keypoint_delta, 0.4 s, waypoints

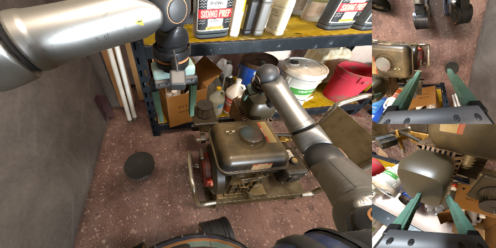R 307 432 582, 22 78 59, -94 34 -9, 65. L -25 277 293, 1 100 3, -97 1 -26, 69. Camera 1040, 0 73 68, 100 0 0

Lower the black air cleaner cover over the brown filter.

R459463512492502500510497502 L499553497566497562456494522
